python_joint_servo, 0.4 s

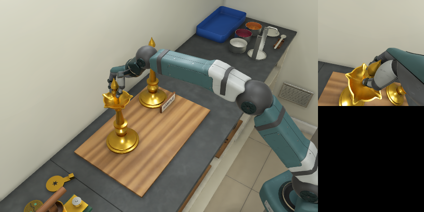R joints 58 39 56 44 30, 474 -608 316, 32 5 -95, 15 -99 -1, 22, tips 13 27 124, 21 63 125, 4 66 125. Torso joints 638. Base. Camera 685 193 1045, -32 -63 -71, -89 45 0
arm.servo_j([1.013, 0.678, 0.978, 0.775, 0.521])
arm.gripper.move(0.022)
arm.move_thumb(0.013, 0.027, 0.124)
arm.move_index(0.021, 0.063, 0.125)
arm.move_middle(0.004, 0.066, 0.125)
torso.move(0.638)
base.move(0.000, 0.000, 0.000)

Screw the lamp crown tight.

arm.servo_j([1.014, 0.677, 0.979, 0.777, 0.529])
arm.gripper.move(0.030)
arm.move_thumb(0.013, 0.022, 0.124)
arm.move_index(0.021, 0.067, 0.125)
arm.move_middle(0.004, 0.071, 0.125)
